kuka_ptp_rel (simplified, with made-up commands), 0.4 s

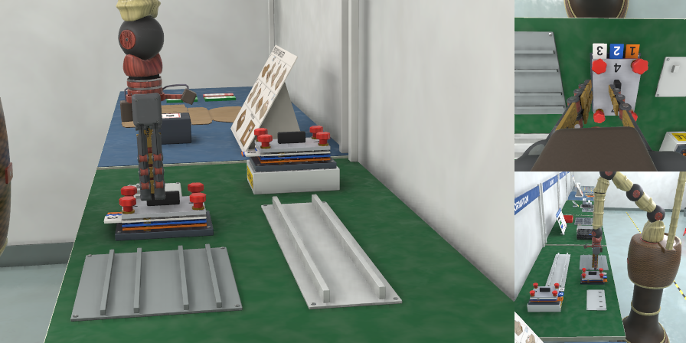R joints -2 50 -5 132 39 1 140, 459 17 897, 2 1 -100, -4 100 1, 36. Torso joints 384. Base. Camera 469 -1563 1277, 12 97 -22, 99 -12 -2

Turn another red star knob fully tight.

PTP_REL {A1 0.22, A2 2.79, A3 -2.45, A4 -7.61, A5 -35.09, A6 7.46, A7 24.58}
